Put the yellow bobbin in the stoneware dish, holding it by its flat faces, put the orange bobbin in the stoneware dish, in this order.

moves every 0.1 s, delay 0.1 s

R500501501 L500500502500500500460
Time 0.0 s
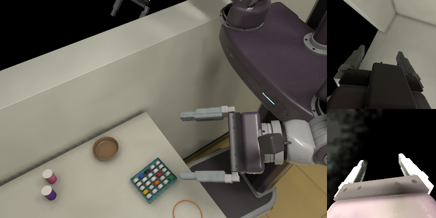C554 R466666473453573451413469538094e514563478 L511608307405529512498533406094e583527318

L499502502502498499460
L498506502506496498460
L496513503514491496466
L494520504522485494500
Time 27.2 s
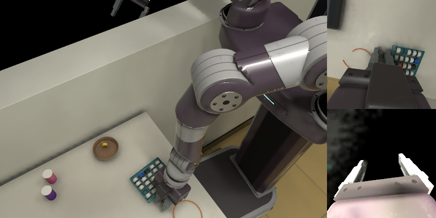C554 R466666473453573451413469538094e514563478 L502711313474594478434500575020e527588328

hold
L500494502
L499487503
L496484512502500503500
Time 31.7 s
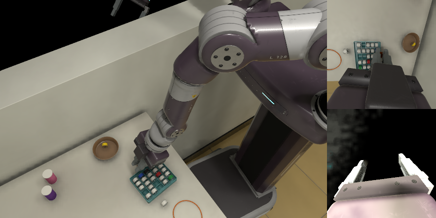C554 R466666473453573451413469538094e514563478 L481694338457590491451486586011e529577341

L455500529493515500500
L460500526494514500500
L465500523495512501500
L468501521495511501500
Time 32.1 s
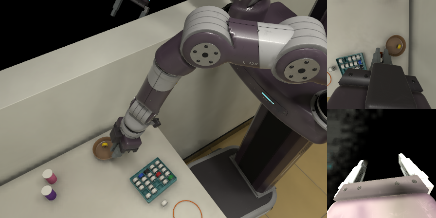C554 R466666473453573451413469538094e514563478 L464694349456589492471494595011e523582349

L470506519496510500500
L473512518497509500500
L481516512
L491516506499502501500
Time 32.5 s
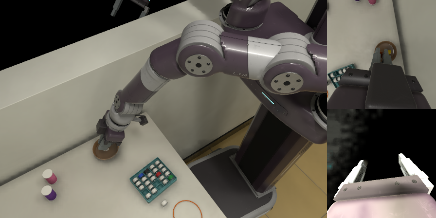C554 R466666473453573451413469538094e514563478 L453698357454589493483499599011e522592352

L497510502
hold
hold
hold
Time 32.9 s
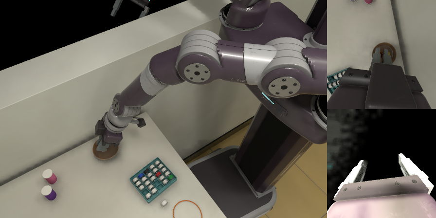C554 R466666473453573451413469538094e514563478 L451701357454588493484500599011e522598353

hold
L499506501
L499512500
L499516500
L499516501
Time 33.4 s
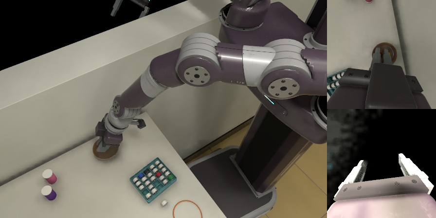C554 R466666473453573451413469538094e514563478 L451704357454588493484500599011e522600353

L499513501
L499509501
hold
hold
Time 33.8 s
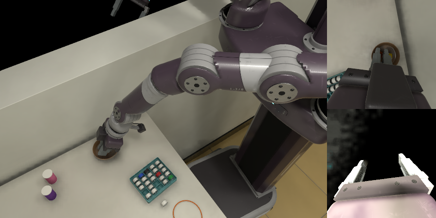C554 R466666473453573451413469538094e514563478 L451709357454588493484500599011e523606352

L500502502500500500511
hold
hold
hold
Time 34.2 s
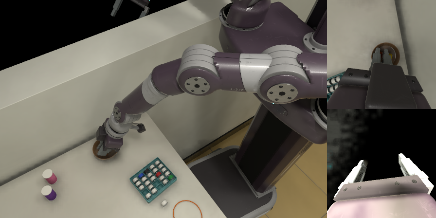C554 R466666473453573451413469538094e514563478 L451709357453588493484500599011e523606352

hold
hold
L500501501
hold
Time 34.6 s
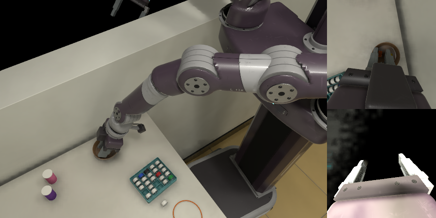C554 R466666473453573451413469538094e514563478 L451709357454588493484500599022e523607352

hold
hold
L499493501
L500486500
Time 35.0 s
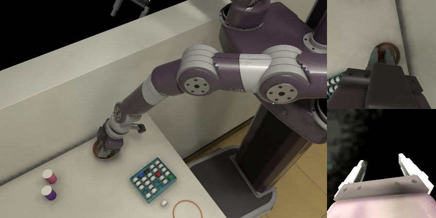C554 R466666473453573451413469538094e514563478 L451709357454588493484500599022e523607352

L504478498500499500500
L510474493500498499505
L522480482500494498500
L534492472501489497500
